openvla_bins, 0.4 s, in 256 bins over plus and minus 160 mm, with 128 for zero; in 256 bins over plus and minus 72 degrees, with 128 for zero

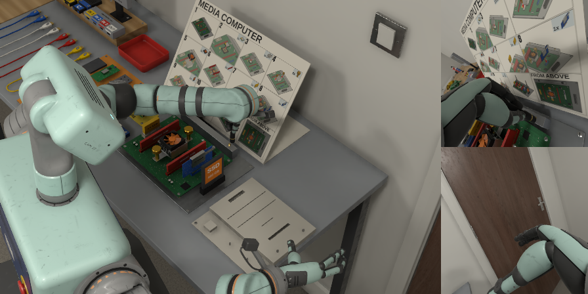R 184 198 1270, 34 -39 86, 94 16 -30, 81, tips 13 -10 103, 18 89 104, 3 90 105. L 34 -48 1708, 0 70 72, 23 70 -68, 1, tips 13 -34 104, 18 -50 105, 3 -46 105. Base. Camera 1306, 1 -69 -72

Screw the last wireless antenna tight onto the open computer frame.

128 128 128 128 128 128 255 128 128 128 128 128 128 128 128 128 123 127 139 127 123 124 0 128 131 129 128 127 128 128 128 128 128 128 128
